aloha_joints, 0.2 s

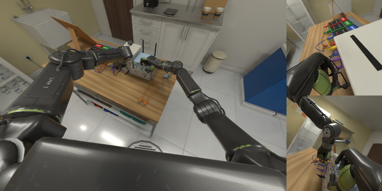R joints 50 7 -39 53 111 -49 -72, 611 75 156, 13 71 -69, 31 63 71, 17, tips 17 24 106, 17 69 108, 7 44 74, -10 40 66, -21 39 59. L joints 84 22 -106 59 55 -76 133, 672 244 90, 29 -11 -95, -22 -97 5, 0, tips 19 -35 106, 19 -54 107, 7 -45 63, -10 -43 56, -22 -42 51. Torso joints 470. Base. Head 7 57. Camera 95 9 605, 54 7 -84, 12 -99 0
[1.465, 0.377, -1.852, 1.022, 0.961, -1.320, 2.314, 0.00, 0.019, -0.035, 0.106, 0.019, -0.054, 0.107, 0.007, -0.045, 0.063, -0.010, -0.043, 0.056, -0.022, -0.042, 0.051, 0.877, 0.128, -0.676, 0.920, 1.946, -0.862, -1.261, 0.18, 0.017, 0.024, 0.106, 0.017, 0.069, 0.108, 0.007, 0.044, 0.074, -0.010, 0.040, 0.066, -0.021, 0.039, 0.059, 0.470, 0.000, 0.000, 0.000, 0.122, 0.991]

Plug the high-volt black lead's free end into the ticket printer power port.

[1.464, 0.373, -1.852, 1.013, 0.960, -1.317, 2.311, 0.00, 0.022, -0.055, 0.094, 0.024, -0.035, 0.093, 0.007, -0.045, 0.063, -0.011, -0.042, 0.056, -0.021, -0.042, 0.051, 0.877, 0.128, -0.676, 0.919, 1.946, -0.862, -1.261, 0.18, 0.017, 0.024, 0.106, 0.017, 0.069, 0.107, 0.007, 0.044, 0.074, -0.010, 0.040, 0.066, -0.021, 0.039, 0.059, 0.470, 0.000, 0.000, 0.000, 0.122, 0.991]
